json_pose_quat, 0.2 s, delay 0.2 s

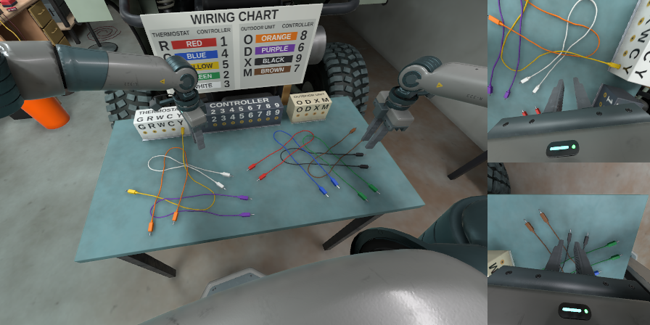R 439 -599 81, 0 0 -100, -95 31 0, 27. L 622 -26 85, 0 0 -100, 97 24 0, 25. Base. Camera 124 -26 633, 55 -18 -82, -32 -95 0
{"right": {"position": [0.439, -0.599, 0.081], "rotation": [0.001, -0.589, 0.808, 0.001], "gripper": 0.027}, "left": {"position": [0.622, -0.026, 0.085], "rotation": [0.001, 0.616, 0.788, 0.000], "gripper": 0.025}, "base": [0.000, 0.000, 0.000]}

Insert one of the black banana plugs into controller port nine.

{"left": {"position": [0.576, -0.051, 0.084], "rotation": [-0.002, 0.182, 0.983, 0.000]}}
